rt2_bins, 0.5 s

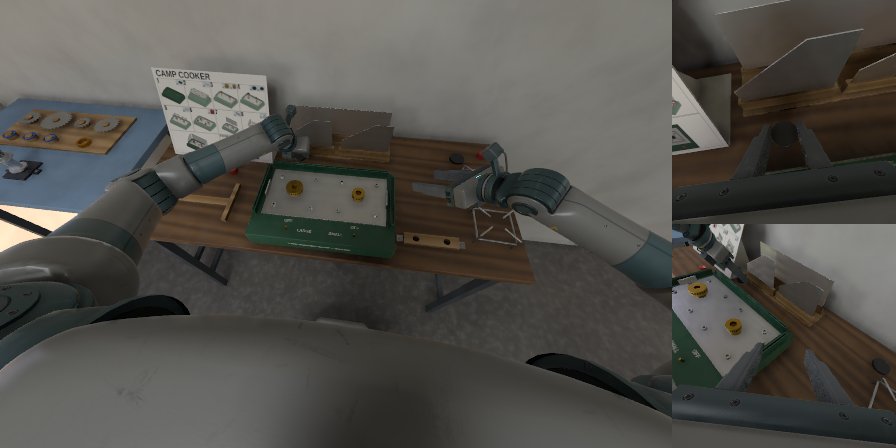R 576 -188 196, 59 49 -64, 64 -77 0, 70. L 760 234 71, 57 -1 -82, -1 -100 0, 42. Base. Head 8 60. Camera 122 9 692, 49 7 -87, 14 -99 0

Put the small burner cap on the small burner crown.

0 128 128 128 128 128 128 115 94 83 172 128 128 96 191 128 128 128 128 128
